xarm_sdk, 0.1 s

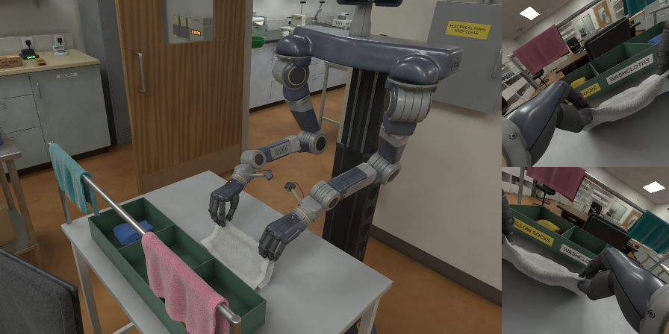R 446 -128 82, 34 21 -92, 94 0 35, 3, tips 16 36 124, 21 53 126, 4 54 125, -12 52 121, -27 49 108. L 445 59 82, 35 -21 -91, -93 0 -35, 2, tips 15 -38 124, 21 -54 126, 4 -55 125, -12 -47 121, -27 -50 109. Base. Camera 1069 623 794, -62 -63 -46, -73 68 4
right.set_servo_cartesian([445.8, -127.8, 81.8, 159.2, -11.2, 94.1])
right.set_gripper_position(22)
right.move_thumb(15.7, 35.8, 124.1)
right.move_index(20.7, 53.1, 126.0)
right.move_middle(3.8, 53.7, 125.1)
right.move_ring(-12.5, 51.6, 120.8)
right.move_little(-27.3, 48.9, 108.5)
left.set_servo_cartesian([445.2, 58.5, 82.4, -158.8, -11.1, -94.4])
left.set_gripper_position(17)
left.move_thumb(15.0, -37.9, 123.5)
left.move_index(21.0, -54.4, 125.8)
left.move_middle(4.0, -55.3, 124.6)
left.move_ring(-12.4, -47.0, 121.1)
left.move_little(-27.3, -50.1, 109.3)
base.move(0.0, 0.0, 0.0)

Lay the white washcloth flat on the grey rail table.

right.set_servo_cartesian([427.9, -126.6, 68.4, 158.3, -11.0, 94.3])
right.set_gripper_position(0)
right.move_thumb(16.8, 52.3, 117.9)
right.move_index(20.1, 42.4, 121.5)
right.move_middle(4.5, 48.6, 122.9)
right.move_ring(-12.2, 52.3, 121.0)
right.move_little(-27.4, 48.9, 108.5)
left.set_servo_cartesian([427.2, 58.7, 69.0, -157.8, -11.1, -94.6])
left.set_gripper_position(0)
left.move_thumb(17.0, -52.0, 118.4)
left.move_index(20.2, -43.7, 121.3)
left.move_middle(4.3, -52.0, 123.1)
left.move_ring(-12.4, -47.2, 121.0)
left.move_little(-27.4, -50.8, 109.3)
base.move(-0.1, 0.0, 0.0)
